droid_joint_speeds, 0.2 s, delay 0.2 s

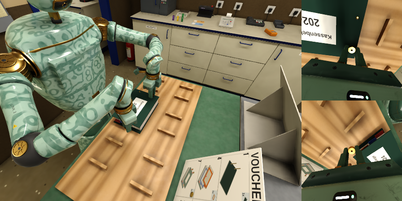R joints 77 33 -63 105 130 -140 -120, 475 -150 109, 0 0 -100, -87 50 0, 21. L joints 83 29 -76 103 120 -123 -71, 473 109 79, 0 0 -100, 8 100 0, 21. Torso joints 300. Base. Camera 702 -407 609, -29 63 -72, 90 43 2

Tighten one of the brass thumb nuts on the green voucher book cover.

[0.00, 0.00, 0.00, 0.00, 0.00, 0.00, 0.00, 0.87, -0.20, -0.09, 0.25, -0.03, 0.10, -0.40, -1.86, 0.86, 0.000, 0.000, 0.000, 0.00]
